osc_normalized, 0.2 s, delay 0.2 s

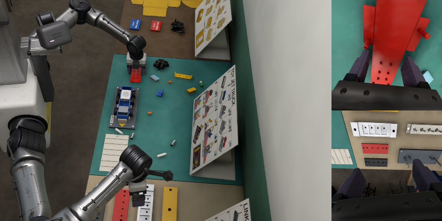R 391 -429 1075, 0 0 -100, 0 -100 0, 94. L 483 369 815, 0 0 -100, 98 -20 0, 64. Base. Camera 333 -1005 2194, 14 62 -78, 99 -16 5

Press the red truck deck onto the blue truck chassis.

[0.000, 0.000, 0.000, 0.000, 0.000, 0.000, -1.00, 0.000, 0.000, 0.000, 0.000, 0.000, 0.000, 0.15, 0.000, 0.000, 0.000]
